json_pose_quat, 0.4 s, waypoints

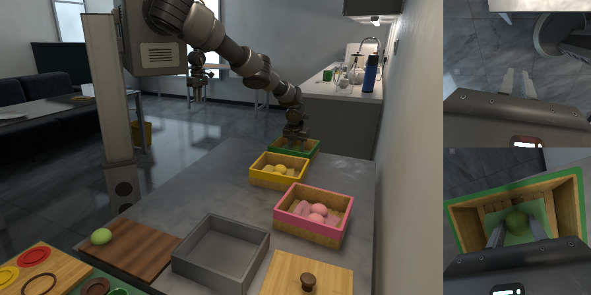R 675 -78 34, 28 20 -94, 58 -81 0, 46. L 329 330 222, -1 0 -100, -90 -44 1, 16. Base. Camera -142 -1082 548, 36 85 -38, 92 -40 -1
{"right": {"position": [0.675, -0.078, 0.034], "rotation": [0.053, -0.937, -0.301, -0.167], "gripper": 0.046}, "left": {"position": [0.329, 0.330, 0.222], "rotation": [0.003, 0.848, -0.531, -0.002], "gripper": 0.016}, "base": [0.000, 0.000, 0.000]}

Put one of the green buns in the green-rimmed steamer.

{"right": {"position": [0.675, -0.077, 0.034], "rotation": [0.053, -0.937, -0.300, -0.169], "gripper": 0.065}, "left": {"rotation": [0.003, 0.850, -0.527, -0.002]}}
